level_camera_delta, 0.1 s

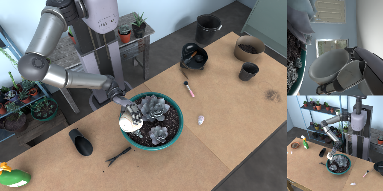R -58 711 336, 11 53 -84, 76 -59 -27, 81, tips 12 -5 104, 18 92 100, 3 86 106, -10 88 102. Camera 1644, 0 84 55, 100 0 0

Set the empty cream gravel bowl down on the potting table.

R522475525524503475485t498520501i500490503m500479500
